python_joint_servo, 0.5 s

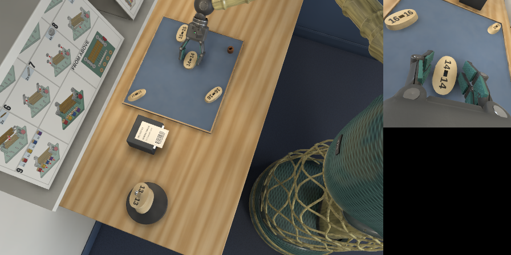R joints 58 59 103 83 122 59 -83, 768 -334 39, 4 70 -71, 100 -4 1, 67. Torso joints 712. Base. Camera 527 401 1369, 10 -31 -95, -95 -30 0
arm.servo_j([1.008, 1.032, 1.803, 1.448, 2.134, 1.038, -1.457])
arm.gripper.move(0.067)
torso.move(0.712)
base.move(0.000, 0.000, 0.000)

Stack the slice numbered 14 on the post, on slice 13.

arm.servo_j([1.008, 1.032, 1.803, 1.446, 2.135, 1.039, -1.458])
arm.gripper.move(0.045)
